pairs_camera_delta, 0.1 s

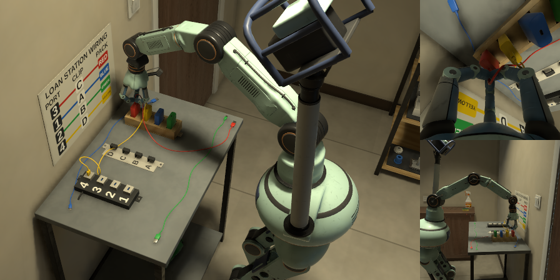R -278 -145 2020, -12 70 71, -7 70 -71, 0, tips 0 -9 132, 6 4 131, -8 4 131. Base. Camera 1435, 5 -71 -70

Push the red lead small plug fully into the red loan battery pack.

position x=+0 y=+7 z=+7 rotation rx=-0.2 ry=+0.2 rz=-0.2 grip=-1 thumb thumb_x=+0 thumb_y=+8 thumb_z=-6 index index_x=-12 index_y=-7 index_z=-10 middle middle_x=+13 middle_y=-7 middle_z=-10
